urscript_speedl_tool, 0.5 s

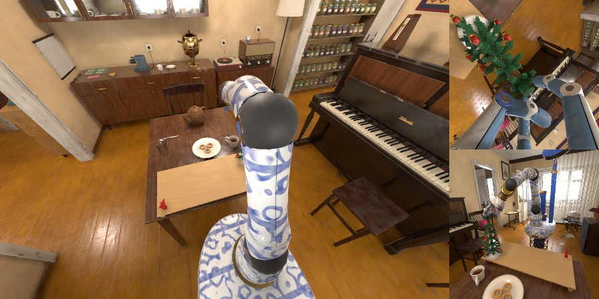R 143 437 606, 50 76 41, 64 -65 41, 37, tips 0 28 102, 22 12 146, -22 12 146. Base. Head -18 47. Camera 778, 0 73 68, 100 0 0

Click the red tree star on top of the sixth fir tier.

speedl(in_tool([0.001, -0.019, -0.029, 0.00, 0.00, 0.00]), a=5)
rq_move(191)
set_thumb([0.000, 0.000, 0.000])
set_index([-0.003, 0.000, 0.001])
set_middle([-0.001, 0.000, 0.002])
set_base([0.000, 0.000, 0.000])
set_head([0.00, 0.00])
